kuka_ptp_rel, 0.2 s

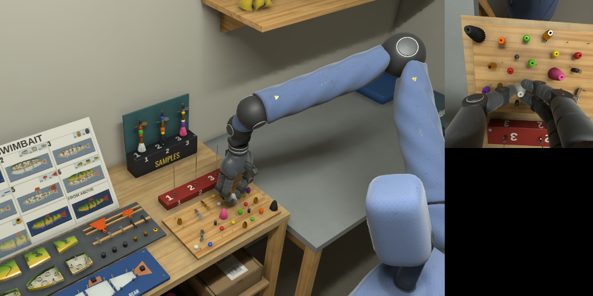R joints 136 22 -123 113 -61 33 84, 673 -55 920, 0 0 -100, -7 100 0, 7, tips 0 -16 176, 15 14 178, -15 14 178. Torso joints 441. Base. Camera -211 671 1937, 65 -49 -59, -57 -82 5

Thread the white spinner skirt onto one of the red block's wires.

GRIP(0.0)
SET_thumb({thumb_x 0.0, thumb_y 1.0, thumb_z 0.0})
SET_middle({middle_x 0.0, middle_y -1.7, middle_z -0.6})
